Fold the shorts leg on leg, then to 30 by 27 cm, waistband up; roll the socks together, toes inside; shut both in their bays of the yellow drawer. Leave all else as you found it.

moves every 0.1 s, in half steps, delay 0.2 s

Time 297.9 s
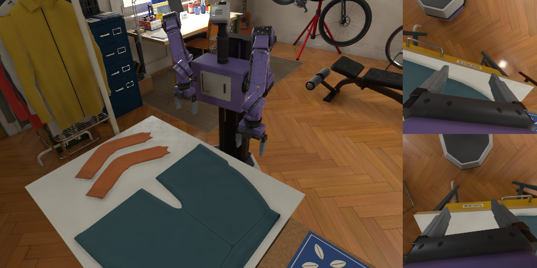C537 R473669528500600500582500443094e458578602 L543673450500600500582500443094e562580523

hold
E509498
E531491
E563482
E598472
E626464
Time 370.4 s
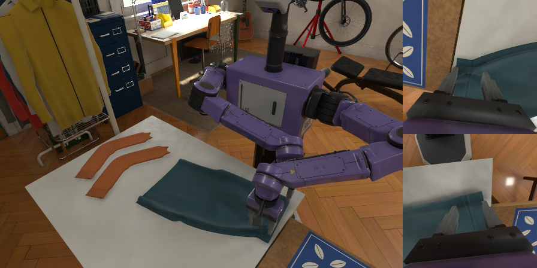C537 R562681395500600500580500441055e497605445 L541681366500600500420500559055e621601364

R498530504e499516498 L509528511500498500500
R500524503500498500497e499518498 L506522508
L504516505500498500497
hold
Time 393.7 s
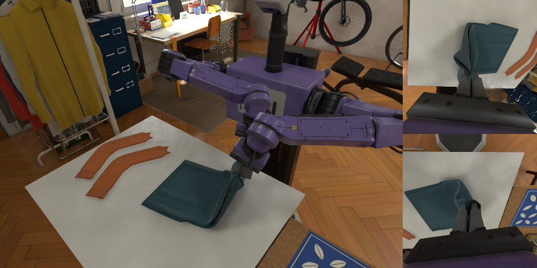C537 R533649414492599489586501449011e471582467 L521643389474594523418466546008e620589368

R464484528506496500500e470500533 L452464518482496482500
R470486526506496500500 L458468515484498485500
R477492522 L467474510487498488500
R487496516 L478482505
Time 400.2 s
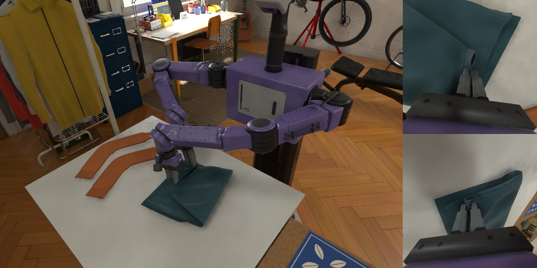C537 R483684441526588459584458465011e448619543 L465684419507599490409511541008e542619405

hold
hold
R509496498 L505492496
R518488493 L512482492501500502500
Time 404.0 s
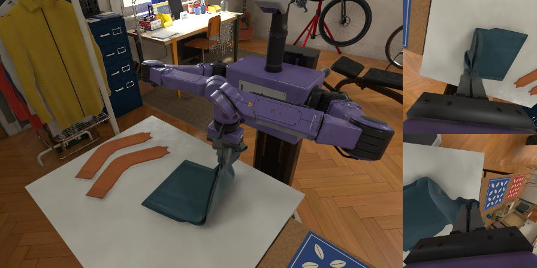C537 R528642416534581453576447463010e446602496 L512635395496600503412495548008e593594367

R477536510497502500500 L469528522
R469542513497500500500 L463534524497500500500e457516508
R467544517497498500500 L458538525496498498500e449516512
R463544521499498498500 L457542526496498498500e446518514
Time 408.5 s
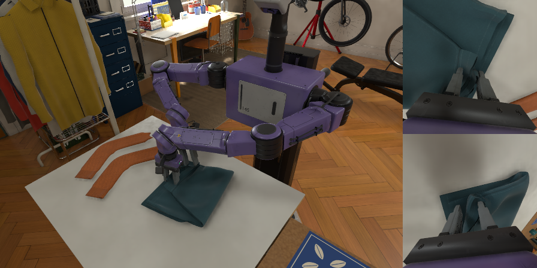C537 R481683443517595473588473461038e445619536 L462684421495600501408495540034e545620398

R464504523520502517500 L481498508510498518500
R463504524519502516500 L479498510510498518500
R461504525517502514500 L479500510510498518500
R461504525519502513500 L481498508510500518500
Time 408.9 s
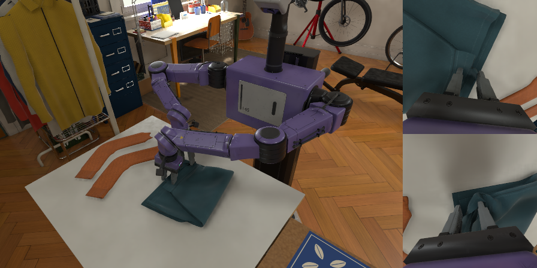C537 R476684446506599484590488458038e444618533 L459684422486599506409485539034e547621395

R463500521513502510500 L481496508509500516500
R466498521511502507500 L482494507507500515500
R467494520 L484490509507500515500
R467490520504502502500 L485488507507498515500
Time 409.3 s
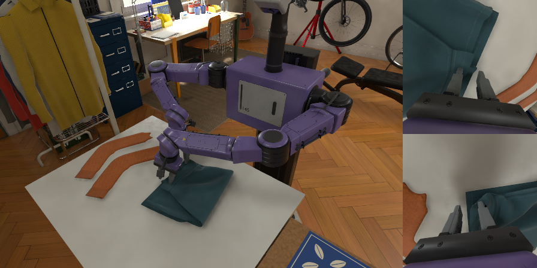C537 R470684449500600492590496457038e444617533 L456684423478597511411476538034e549622393

R469488519504502502500 L487484506509498513500
R472488516 L487484503508498512500
R478488514504500502500 L490484503506500510500
R481490511 L493488504505500509500
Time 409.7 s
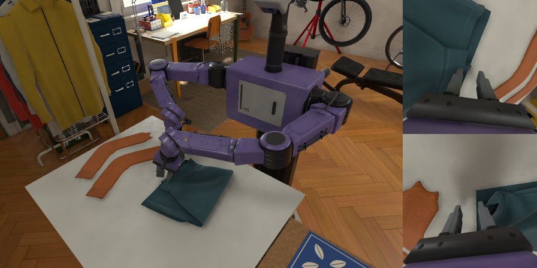C537 R465683453499600495590499456038e445616536 L454682424470594515413466536034e550623391

R488492508 L496492501
L497496500
hold
hold
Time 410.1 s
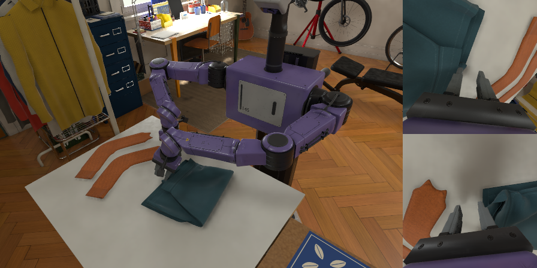C537 R462681455498600497590500456038e446616538 L452680425466592517414462535034e551623390

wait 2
R489496512500494500500 L506486495500498497506
R477492525502488499500 L512472487500498494500e506492492
R457488545503478500500 L522452476501496492500
R446484560503470500500 L531436471502494487500
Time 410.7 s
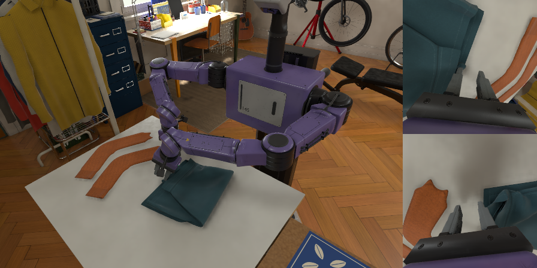C537 R461681455498600497590500456038e446616538 L452679425466592517414462535034e551622390

R435482572503464500500 L538426462501492486500
R429480577504460499500 L547420457501492483500
R429482577504458499500 L553422455502492480500e529454472
R433486573504458499500 L559426452503492482500
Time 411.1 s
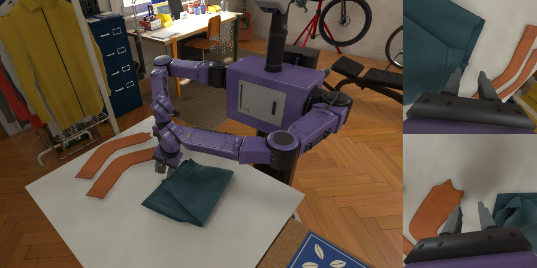C537 R452678465499600498596501472038e452616551 L457669420471594517411467531040e554616386

R439492568504462499500 L563434451501490483500
R444496564503466500500 L568440453501490486500
R449498560503472500500 L572444452501490489500
R451500560502476499500 L575448449501490492500e563468457
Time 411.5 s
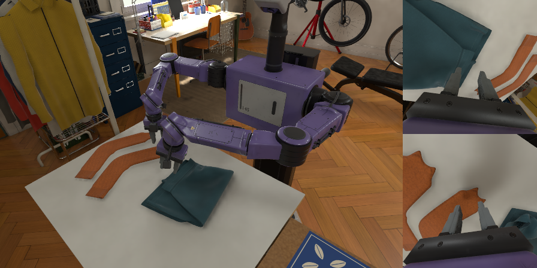C537 R442676476500600500600500494038e457617559 L466658412479596517407475526040e560609380

R452500557500478500500 L578450447500490494500e570470456
R453502556500480500500e528500529 L582452445500488494500e570474459
R455502555501480502500 L585454446499488493500e575472462
R458502552501480502500 L588454443499488493500e578474465
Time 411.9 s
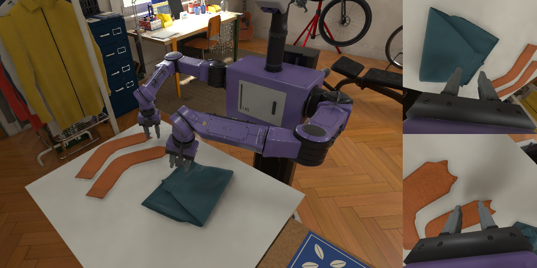C537 R434676485500600500600500508038e462618565 L478650405481597516405478521040e570604373

R459502551501480502500 L592458442499488493500e585476467
R461504547500480500500 L596460439500488494500e592478469
R464506547500480500500 L600464438500488494500e593480473
R467508544500480500500 L603466439500490494500e598484476
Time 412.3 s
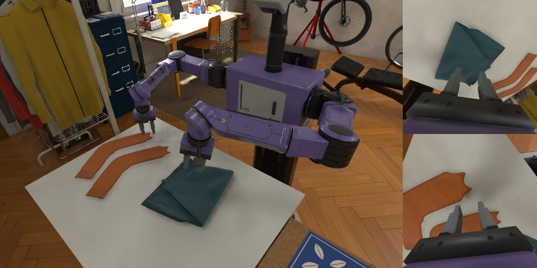C537 R427677493500600500598500519038e466618568 L491643396483598514403481515040e583600368

R470510542500480500500 L608470439499490493500e602488481
R473512536500480500500 L613474438499488493500e605490487
R478514532501480502500 L611480439499488493500e603498491
R482514528501482502500 L607484440500490494500
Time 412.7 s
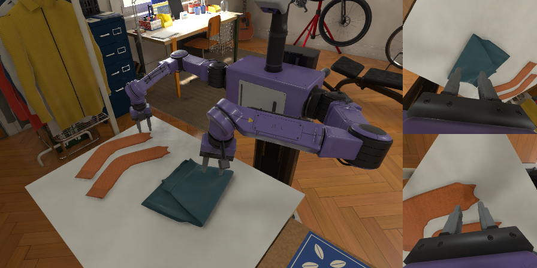C537 R422678500500600500596500529038e468618570 L507637386484598513402483509040e599598364

R487512522501484502500 L592490450500492494500
R490510516500488500500 L574494460500494494500
L549498477
R497504505500496500500
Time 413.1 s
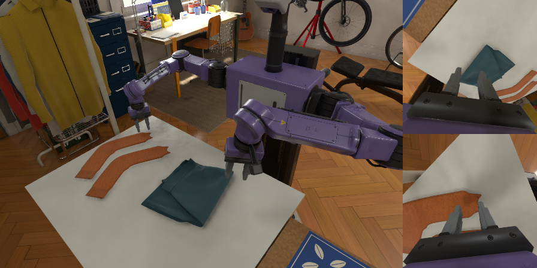C537 R419680504500600500592500539038e469619571 L523635377486598512401485504040e614599364

hold
L503500497
L502500499500498500500
hold
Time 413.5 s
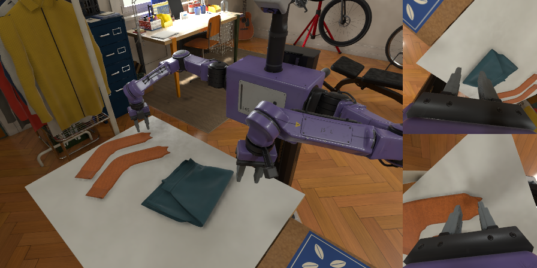C537 R418681505500600500591500541038e470619571 L528635375487599511401487502040e616598364

hold
R502504499 L500500500500500500500
R502510496
R503518492
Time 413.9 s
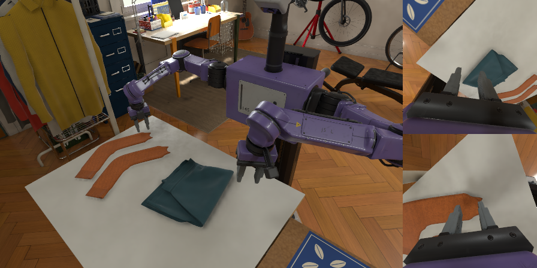C537 R419681505500600500591500541038e470619571 L528635375487599511401487502040e617598364

R505524488
R507526486
R507526486
R505524488
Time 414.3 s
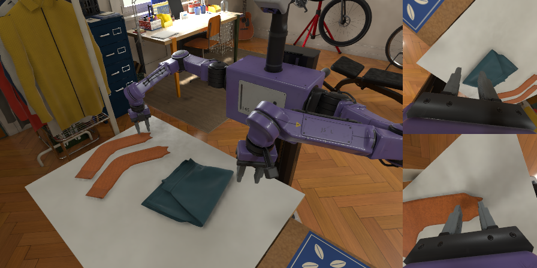C537 R419684504500600501591500541038e469619571 L528635375487599511401487502040e616598364

R505520490
hold
hold
R502502499
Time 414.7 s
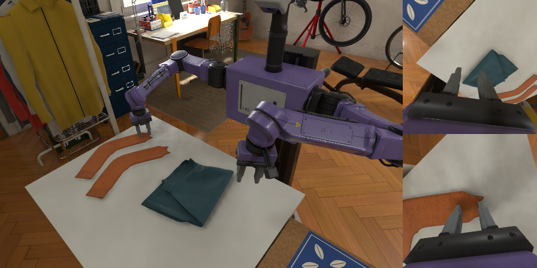C537 R420687502500600501591500541038e467619570 L528635375487599511401487502040e616598364

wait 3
R500502500
R500504500
hold
hold
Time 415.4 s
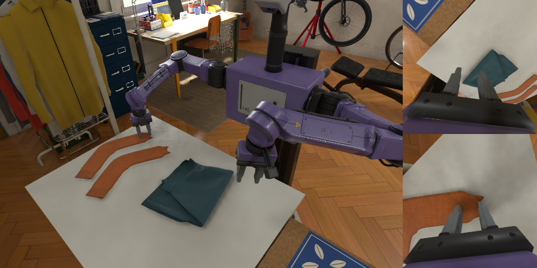C537 R420688502500600500591500541038e467619570 L528635375487599511401487502040e616598364

R500502500
R500504500
hold
hold
R500502500
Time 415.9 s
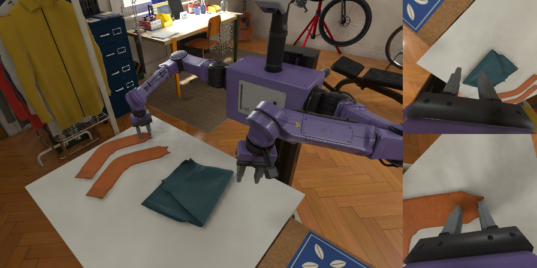C537 R420689502500600500591500541038e467619570 L528635375487599511401487502040e616598364

R500502500
R500504500
hold
hold
hold
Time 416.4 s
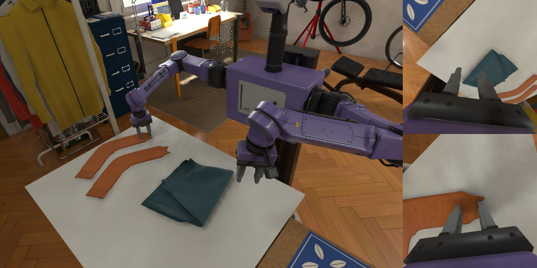C537 R420689502500600500591500541038e467619570 L528635375487599511401487502040e616598364

R500502500498500501490
R500502500500500500490
R500504500
R500504500500500500503
R500504500500500500495
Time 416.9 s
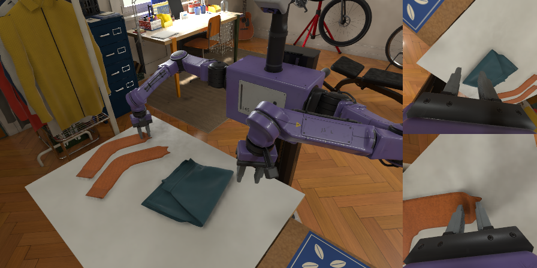C537 R420689502500600500591500541028e467619570 L528635375487599511401487502040e616598364

L500500500
R500504500
hold
R501504502499500498492
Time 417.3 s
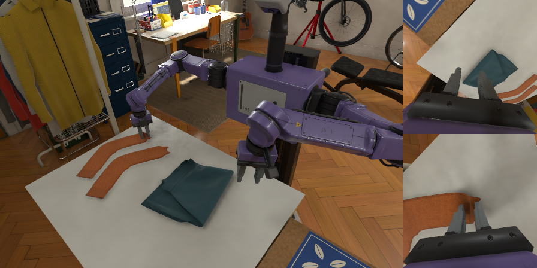C537 R420689502499600500591501541023e467619570 L528635375487599511401487502040e616598364

hold
hold
R500506500
R500506500502500499492
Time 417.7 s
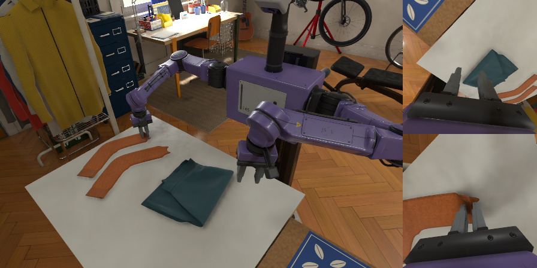C537 R420689502500600499591501541015e468619570 L528635375487599511401487502040e617598364

R500504500502500499492
R501504502502500499495
hold
R501506502500500500500
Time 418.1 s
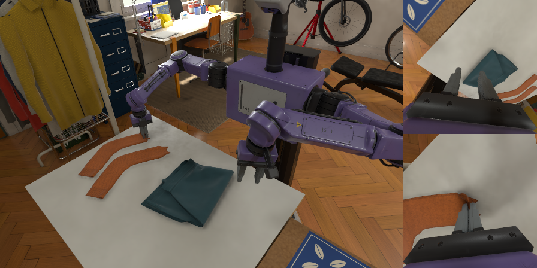C537 R420689502500600500591500541003e467619570 L528635375487599511401487502040e617598364

hold
hold
hold
R496492498
R492484497
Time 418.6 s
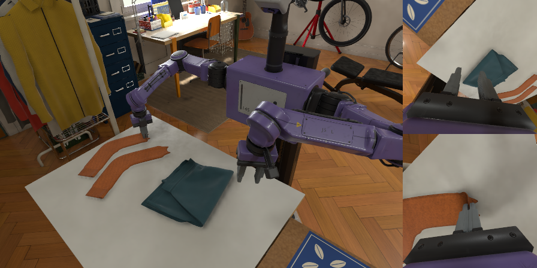C537 R420689502499600500591501541003e467619570 L528635375487599511401487502040e617598364

R485468492500498500500
R480454486501496502500
R477442480501494507500
R474434475501490510500
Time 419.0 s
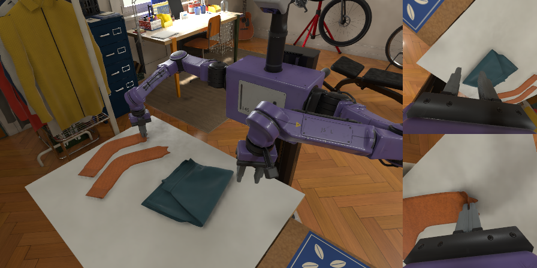C537 R418686501500600500591500542003e466619569 L528635375487599511401487502040e617598364

R471432472499488514500
R470432471499488514500
R468432469497488515500
R468432469499488514500
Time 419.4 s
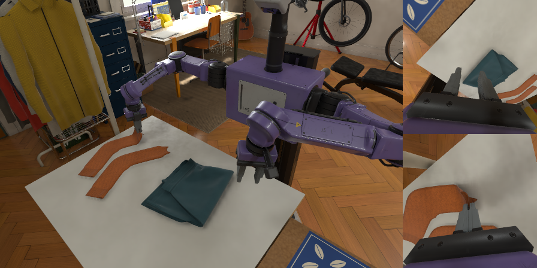C537 R414675497494600499588506547003e464618567 L528635375487599511401487502040e617598364

R469432466499486517500
R469432466500486516500
R469432464499486517500
R470432465497488515500
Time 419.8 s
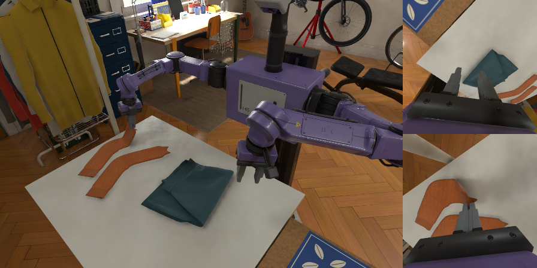C537 R409665492485599498584513553003e461617564 L528635375487599511401487502040e617598364

R472434464497488515500
R472434464497488515500
R472434461497488515500
R472432461497488515500
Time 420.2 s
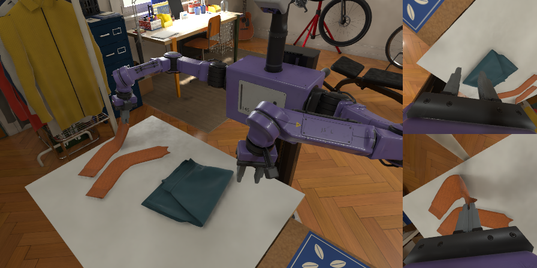C537 R404654486478597496579521558003e458616560 L528635375487599511401487502040e617598364

R472432461497488515500
R473432460499488517500
R472432461497490518500
R473434460496490517500
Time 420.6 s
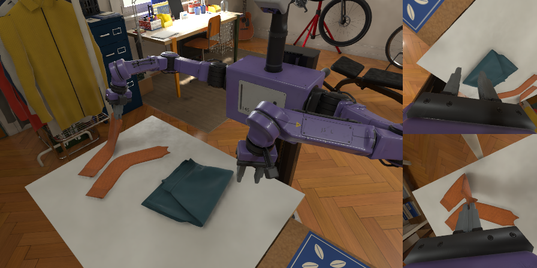C537 R400645481471596493574526562003e455614556 L528635375487599511401487502040e617598364

R473434460497490515500
R473434460497488515500
R472434458497488515500
R474434457496488517500
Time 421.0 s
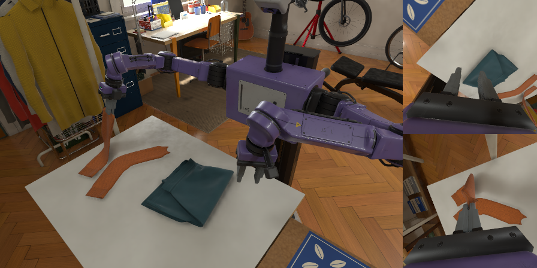C537 R396635475464593490568533565003e452612551 L528635375487599511401487502040e617598364

R475434456496488517500
R474434457496488517500
R474434457497490515500
R475434455497490515500e485484458
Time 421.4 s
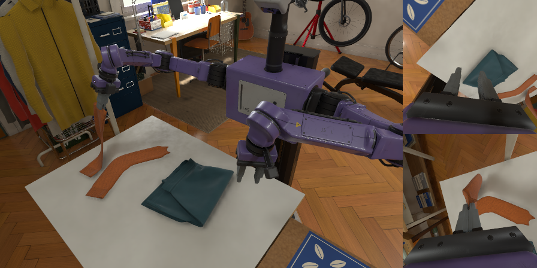C537 R392624468457589486560540569003e449608546 L528635375487599511401487502040e617598364

R475432453496490517500
R477430451495492515500
R477428451495492515500
R478426450496492514500
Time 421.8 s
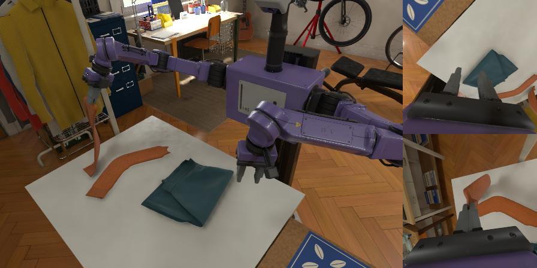C537 R388614461451585482553545572003e447605539 L528635375487599511401487502040e617598364

R479428447496492514500
R480430446495492515500
R482436445495492515500
R484444445495492515500
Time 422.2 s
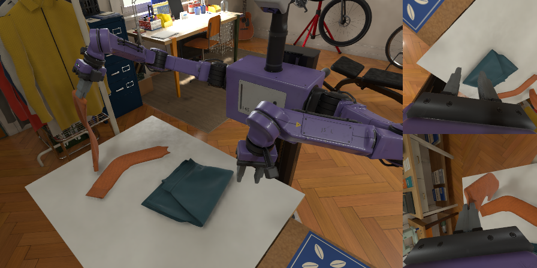C537 R384601452445581478546551573003e445600529 L528635375487599511401487502040e617598364

R486454444496492514500
R489462444495492512500
R493472440495494510500
R499478438495496510500e501492455
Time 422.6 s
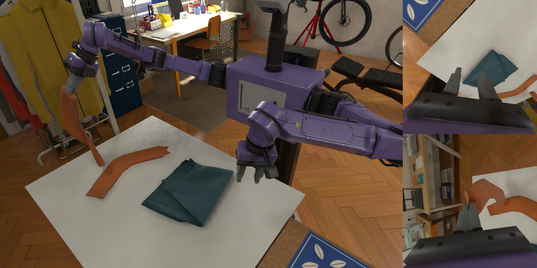C537 R381594444441577474540555573003e445597523 L528635375487599511401487502040e617598364

R507484434495496507500e501494452
R514486430495498507500
R520486425495498504500
R526488423495498504500
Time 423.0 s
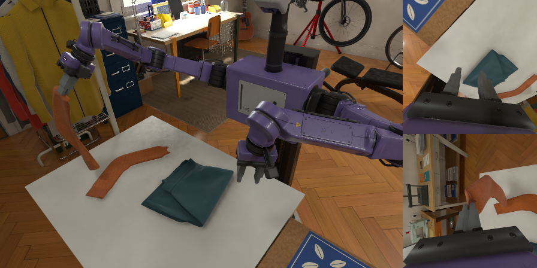C537 R381591434439573471536559573003e445595516 L528635375487599511401487502040e617598364

R530490422495498504500
R531492426495498504500
R528496437495498504500
R522496449e507496465
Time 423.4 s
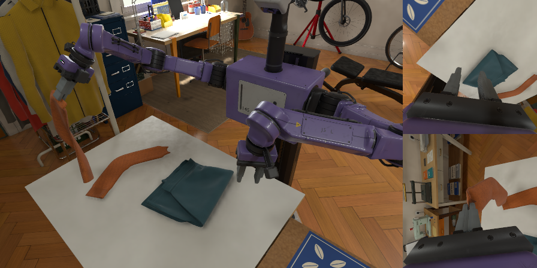C537 R385589422438572469534561572003e446592508 L528635375487599511401487502040e617598364

R515498469e503502476
hold
hold
hold
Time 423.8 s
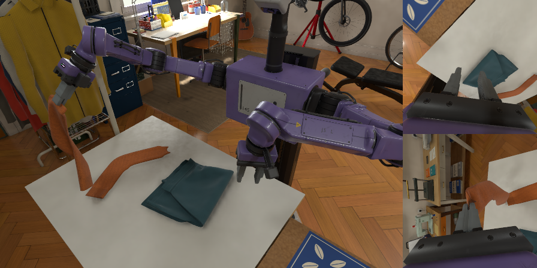C537 R389588414437570467533562571003e447591501 L528635375487599511401487502040e617599364

hold
hold
hold
hold
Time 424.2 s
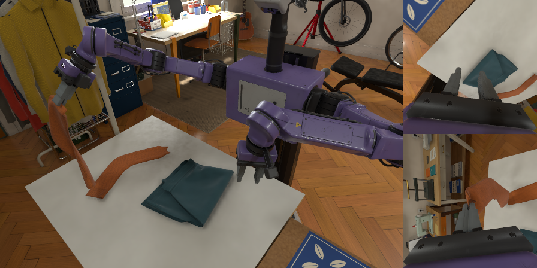C537 R389588414437570467533563571003e447592501 L528635375487599511401487502040e617599364

hold
hold
hold
hold
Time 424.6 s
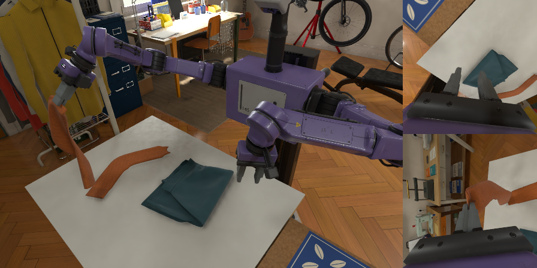C537 R389588414437570467533563571003e447592501 L528635375487599511401487502040e617599364

hold
hold
hold
hold
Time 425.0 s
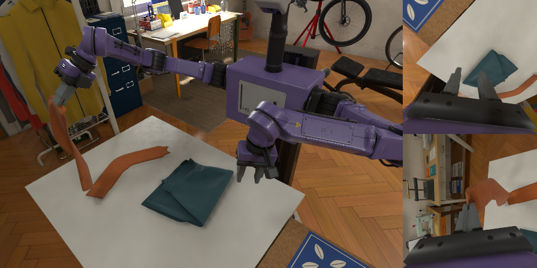C537 R389588414437570467533563571003e447592501 L528635375487599511401487502040e617599364

hold
hold
hold
hold
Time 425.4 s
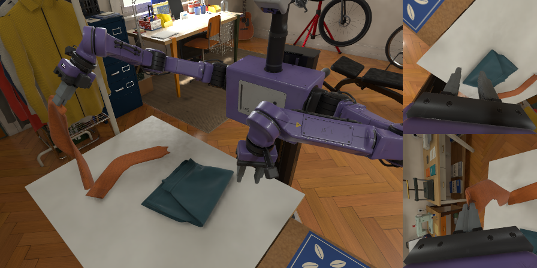C537 R389588414437570467533563571003e447592501 L528635375487599511401487502040e617599364

hold
hold
hold
hold
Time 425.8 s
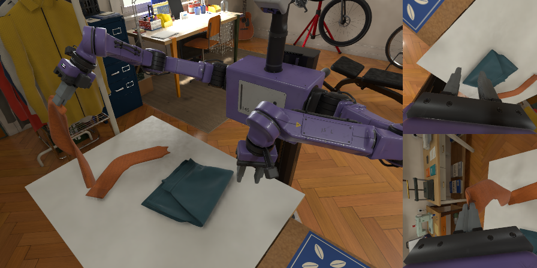C537 R389588414437570467533563571003e447592501 L528635375487599511401487502040e617599364

hold
hold
hold
hold
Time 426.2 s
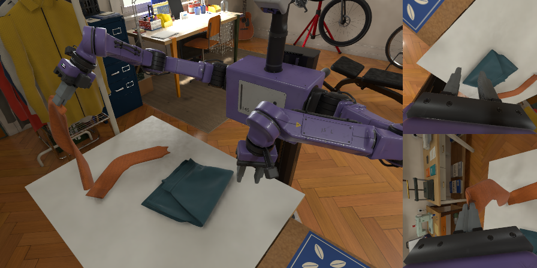C537 R389588414437570467533563571003e447592501 L528635375487599511401487502040e617599364

hold
hold
hold
hold
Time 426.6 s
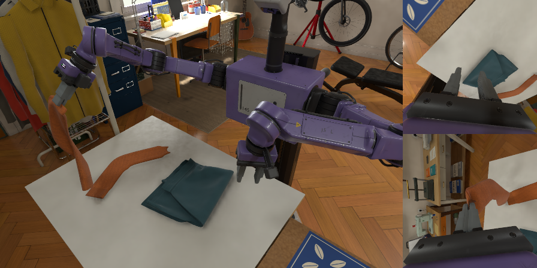C537 R389588414437570467533563571003e447592501 L528635375487599511401487502040e617599364

hold
hold
hold
hold
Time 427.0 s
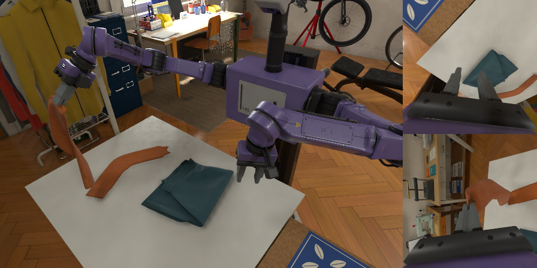C537 R389588414437570467533563571003e447592501 L528635375487599511401487502040e617599364

hold
R499500498500496500500
R495500497500492500500
R490500495498488501500
R488502495498486501500
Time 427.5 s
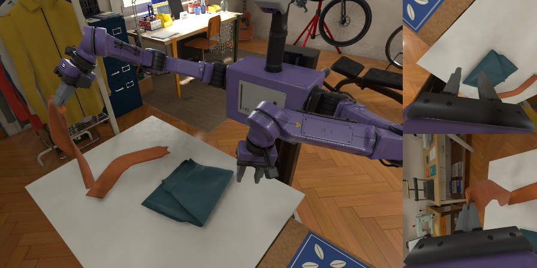C537 R389588414437570467532562571003e447592501 L528635375487599511401487502040e617599364

R486504493498484501500
R486504493500480503500
R486506493498480501500
R486510493498478501500
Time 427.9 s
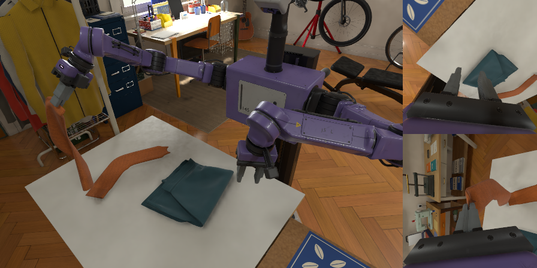C537 R387589413440570462526563573003e447593502 L528635375487599511401487502040e617599364

R489512493500478500500
R489514493500478500500
R491514492500478500500
R494516492498478501500
